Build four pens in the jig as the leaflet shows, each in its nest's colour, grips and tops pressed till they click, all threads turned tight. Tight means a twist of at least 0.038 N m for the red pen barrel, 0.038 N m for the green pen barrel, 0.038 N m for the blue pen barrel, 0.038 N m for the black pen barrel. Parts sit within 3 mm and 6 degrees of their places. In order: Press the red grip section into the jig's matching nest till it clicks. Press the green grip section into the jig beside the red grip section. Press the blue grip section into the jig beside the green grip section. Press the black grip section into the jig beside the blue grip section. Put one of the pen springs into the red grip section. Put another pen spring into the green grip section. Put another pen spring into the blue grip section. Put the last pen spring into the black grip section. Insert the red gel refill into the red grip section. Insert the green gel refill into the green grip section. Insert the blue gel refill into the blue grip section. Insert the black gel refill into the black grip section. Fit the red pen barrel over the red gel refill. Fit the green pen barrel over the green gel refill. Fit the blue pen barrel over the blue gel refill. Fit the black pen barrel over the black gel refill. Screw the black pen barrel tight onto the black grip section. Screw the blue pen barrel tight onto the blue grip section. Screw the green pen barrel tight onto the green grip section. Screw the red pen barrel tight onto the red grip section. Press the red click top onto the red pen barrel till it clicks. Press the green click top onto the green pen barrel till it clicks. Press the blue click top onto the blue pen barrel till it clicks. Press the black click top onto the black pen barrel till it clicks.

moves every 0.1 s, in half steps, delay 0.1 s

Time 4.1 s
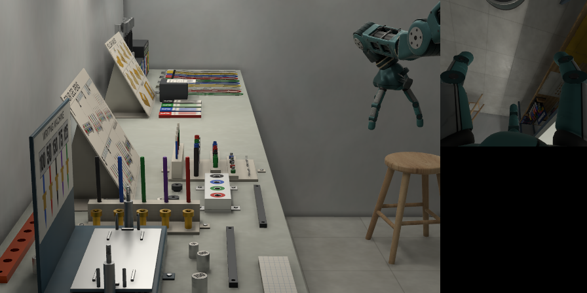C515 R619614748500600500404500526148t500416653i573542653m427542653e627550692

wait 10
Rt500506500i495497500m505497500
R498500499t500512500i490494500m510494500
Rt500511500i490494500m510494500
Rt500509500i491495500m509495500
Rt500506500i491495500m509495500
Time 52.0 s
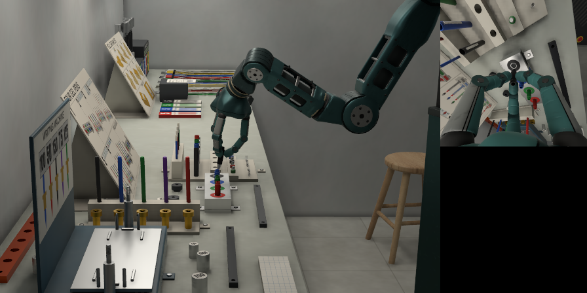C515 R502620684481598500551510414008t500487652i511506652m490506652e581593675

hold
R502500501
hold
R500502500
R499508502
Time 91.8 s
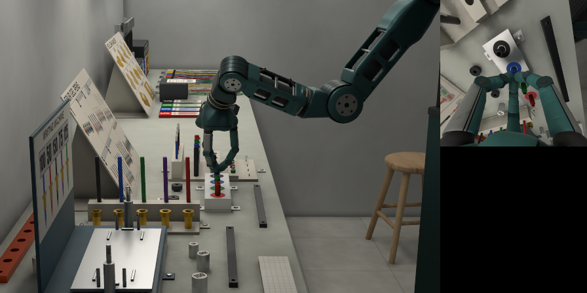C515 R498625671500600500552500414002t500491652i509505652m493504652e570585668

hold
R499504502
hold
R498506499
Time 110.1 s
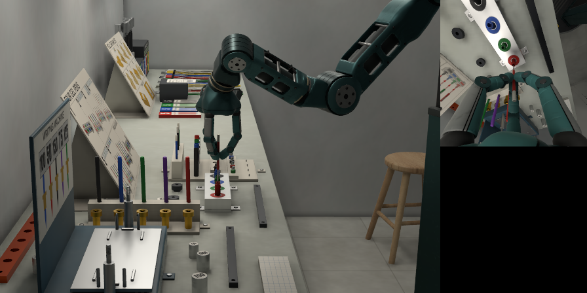C515 R499613647500600498552499414001t500491652i508505652m493504652e565579656

R500530500
R500524500
R500516500
R500510500
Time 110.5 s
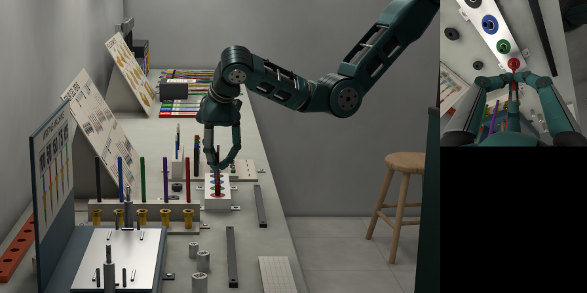C515 R499618647500600498552499414001t500491652i508505652m493504652e566580656

R500508500
hold
hold
hold
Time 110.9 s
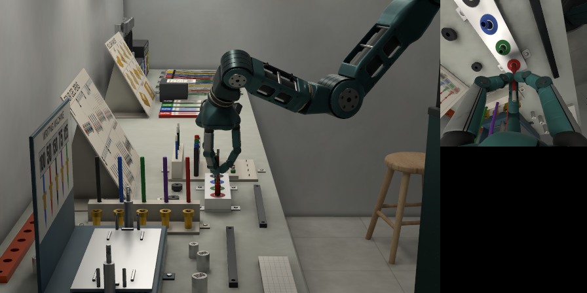C515 R499619647500600498552499414001t500491652i508505652m493504652e567580657

R502506501
R502514501
R500518500
R500518500
R500516500
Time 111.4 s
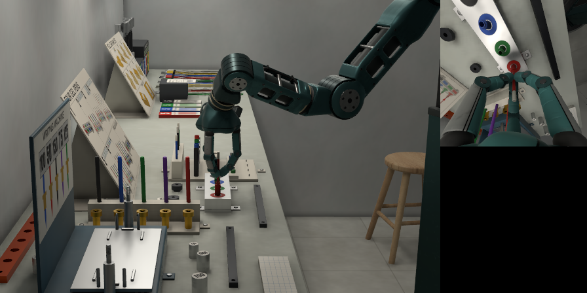C515 R499622647500600498552499414001t500491652i508505652m493504652e567581657

R500512500
hold
hold
hold
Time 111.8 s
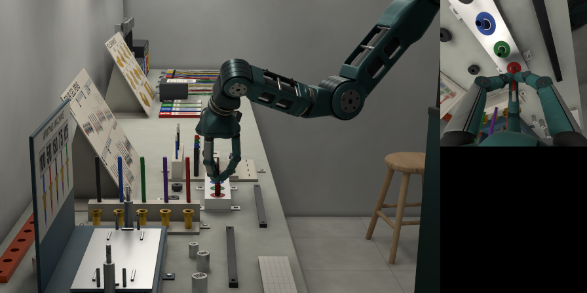C515 R499624647500600498552499414001t500491652i508505652m493504652e568581657

Rt500503499i496497498m505498498
Rt500501500i499500500m501500500
Rt500499500i501500500m499500500
Rt500498499i501501499m499501499
Rt500498499i502501499m498501499
Rt500497500i502501500m498501500
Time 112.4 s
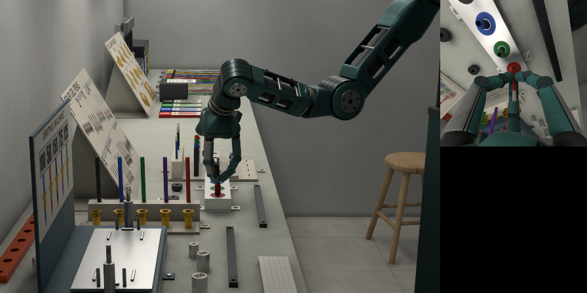C515 R499624647500600498552499414005t500490652i510506652m491505652e568581657

Ri503502500m497502500
Rt500497500m497502500
R500496500t500498500
R500486500i501500501
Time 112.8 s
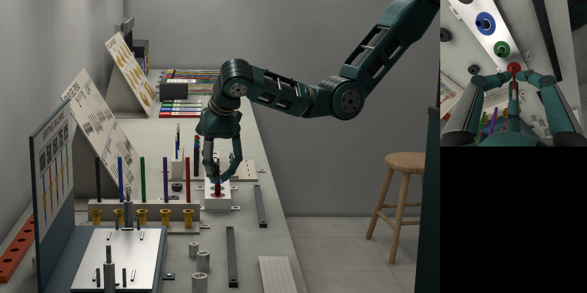C515 R499624647500600498552499414011t500487652i512507652m488507652e568581657

R500466500t500499501
R500444500
R499426502
R499414504
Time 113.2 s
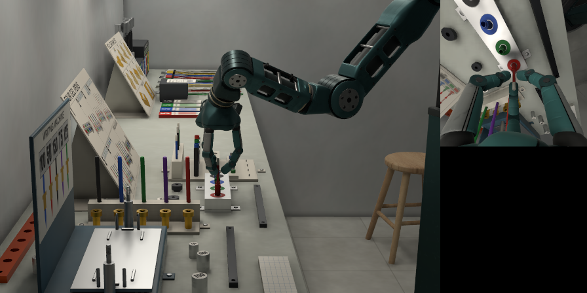C515 R499616647499600498552499414014t500485653i513508653m487507652e565579656

R496412515
R491414533
R485428556
R477448579
